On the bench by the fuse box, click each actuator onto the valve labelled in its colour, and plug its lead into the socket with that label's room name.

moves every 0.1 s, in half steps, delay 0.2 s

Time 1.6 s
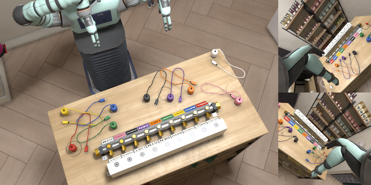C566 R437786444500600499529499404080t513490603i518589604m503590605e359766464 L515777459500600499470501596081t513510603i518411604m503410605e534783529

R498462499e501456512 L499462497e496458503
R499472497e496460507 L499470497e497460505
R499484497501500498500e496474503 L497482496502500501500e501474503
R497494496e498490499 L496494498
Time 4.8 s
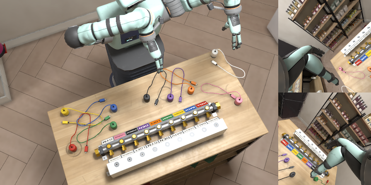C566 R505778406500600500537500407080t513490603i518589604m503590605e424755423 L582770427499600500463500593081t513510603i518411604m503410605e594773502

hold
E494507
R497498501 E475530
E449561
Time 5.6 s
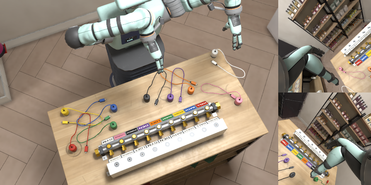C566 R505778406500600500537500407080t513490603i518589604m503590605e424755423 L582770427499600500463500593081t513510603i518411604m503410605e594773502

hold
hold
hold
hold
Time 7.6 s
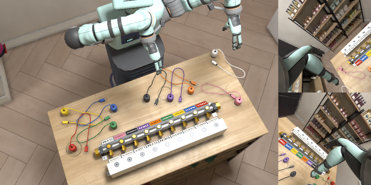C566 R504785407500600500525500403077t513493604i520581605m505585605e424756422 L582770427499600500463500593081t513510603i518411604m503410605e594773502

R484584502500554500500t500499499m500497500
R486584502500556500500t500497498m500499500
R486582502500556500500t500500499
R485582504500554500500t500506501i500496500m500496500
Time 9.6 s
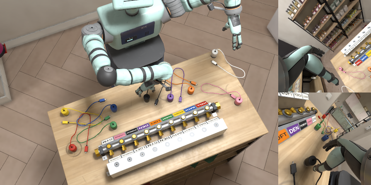C566 R493866408500600500404500472060t513502605i520575606m505576605e451795399 L582770427499600500463500593081t513510603i518411604m503410605e594773502

hold
hold
R496494501
hold
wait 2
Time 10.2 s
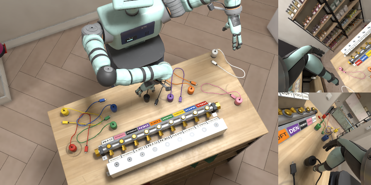C566 R493865408500600500404500472060t513502605i520575606m505576605e451795399 L582770427499600500463500593081t513510603i518411604m503410605e594773502

R496514501t500505500i500496500m500495500
R496534501498502500500
R496546500t500505500i500496500m500495500
R496550501t500504500i500496500m500495500
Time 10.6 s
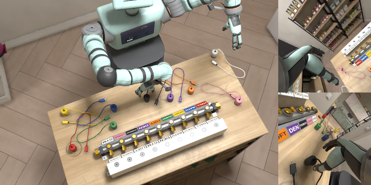C566 R493868408500600500404500472056t513505605i520574606m505574605e451796398 L582770427499600500463500593081t513510603i518411604m503410605e594773502

R496548501500500500500t500504500i500496500m500495500
R496544501t500504500i500495500m500495500
R498532502t500504500i500496500m500495500
R498522502t500504500i500495500m500495500
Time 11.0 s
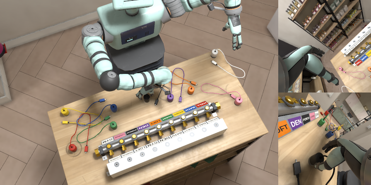C566 R493880408499600500404499473045t513510605i520568606m505567605e453805397 L582770427499600500463500593081t513510603i518411604m503410605e594773502

Rt500504500i500495500m500495500
Rt500504500i500495500m500495500
R498498502t500504500i500494500m500495500
Rt500504500i500494500m500495500
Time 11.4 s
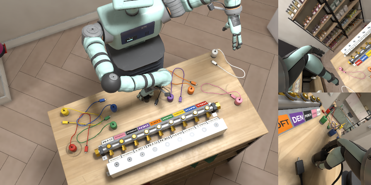C566 R493883408500600500404500473036t513514605i520563606m505562605e454808397 L582770427499600500463500593081t513510603i518411604m503410605e594773502

Rt500499500i500494500m500499500
Rt500506499i500497499m500497499
Rt501518496i499493498m500493497
Rt502527493i499490497m500489496
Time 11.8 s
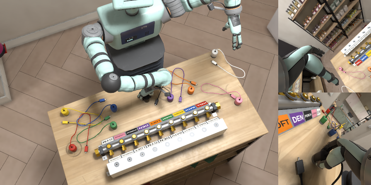C566 R493883408500600500404500473031t513514605i520558606m505559606e454808397 L582770427499600500463500593081t513510603i518411604m503410605e594773502

Rt502521495i499491498m500491497
Rt501521495i499490498m500490497
Ri499490497
hold
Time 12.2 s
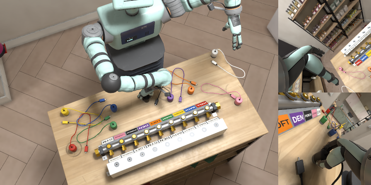C566 R493883408500600500404500473028t513517604i520558605m505558605e454808397 L582770427499600500463500593081t513510603i518411604m503410605e594773502

R496494500
R496476500
R496454498
R495432493e487458504
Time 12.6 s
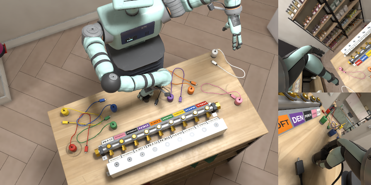C566 R493881408500600500404500473028t513517604i521557605m506558605e453806397 L582770427499600500463500593081t513510603i518411604m503410605e594773502

R494418485t503522494i498490497m499489496
R491416473500498500500t503525493i498488497m499487496
R489420458t504527491i497487496m499486494
R483430441500496502500t503529490i498486496
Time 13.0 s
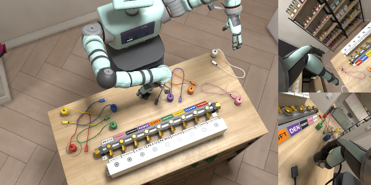C566 R492865404500600500404500472028t513517605i521557605m505558605e449794398 L582770427499600500463500593081t513510603i518411604m503410605e594773502

R479440429
R475448422500496500500
R474454418498496500500
R473460414498496500500
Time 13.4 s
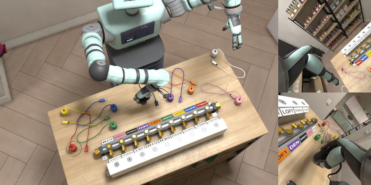C566 R488852389500600500405500470027t514518604i521558605m504557605e442783401 L582770427499600500463500593081t513510603i518411604m503410605e594773502

R471466414498496500500
R471472414498496500500
R473482414498494502500
R474502418
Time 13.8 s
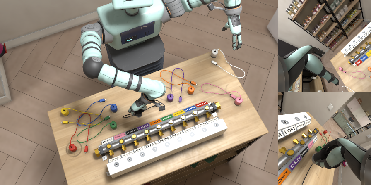C566 R482845370500600500406500467027t514518604i521558605m504558605e438780402 L582770427499600500463500593081t513510603i518411604m503410605e594773502

R475522428498496500500
R481544445e501548476
R487560462498498500500
R493558479
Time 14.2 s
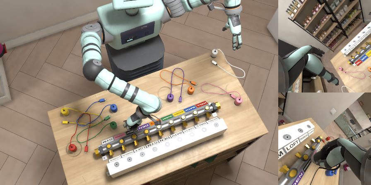C566 R478848355499600500406499465027t514518604i521558605m504558605e438783400 L582770427499600500463500593081t513510603i518411604m503410605e594773502

R495544491
R496526500
hold
hold
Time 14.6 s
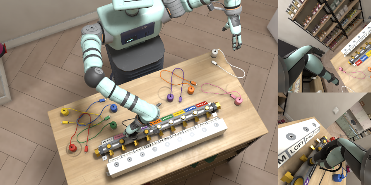C566 R477859350499600500407499464027t514518604i521558605m504558605e438792396 L582770427500600500463500593081t513510603i518411604m503410605e594773502

R498498502
hold
hold
hold
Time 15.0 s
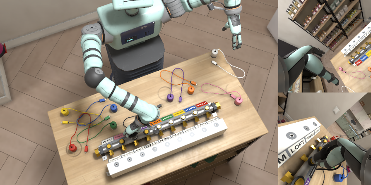C566 R477860350499600499407499464027t514518604i521558605m504558605e438793396 L582770427499600500463500593081t513510603i518411604m503410605e594773502

hold
R500508504504500500500
R501520506506500501500t501528490i497485495
R500522504504500499500
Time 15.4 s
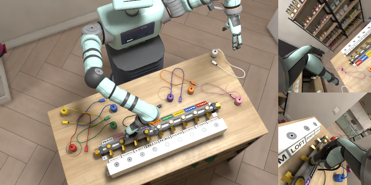C566 R477861351499600501407499464027t514518604i521558605m504558605e439793396 L582770427499600500463500593081t513510603i518411604m503410605e594773502

R498516502
R498512502
R498512504
R498510504
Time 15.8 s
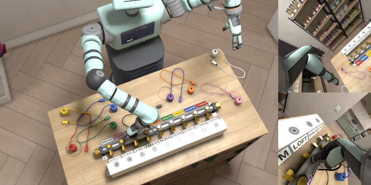C566 R477865351500600503407500464027t513518604i520558605m504558605e439796395 L582770427499600500463500593081t513510603i518411604m503410605e594773502

R498508502
R498510502
R498512502
R498514502
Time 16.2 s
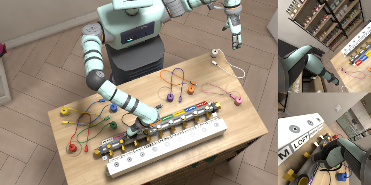C566 R477866351500600502407500464027t513517604i520557605m504557605e439797395 L582770428499600500463500593081t513510603i518411604m503410605e594773502

hold
R498512502
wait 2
R498516502
R498520504
R498520504
R498520502
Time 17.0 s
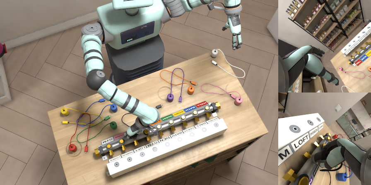C566 R477867351500600502407500464027t513518604i520557605m504558604e439798395 L582770428499600500463500593081t513510603i518411604m503410605e594773501

hold
hold
R498508504
R498498504
R498494504
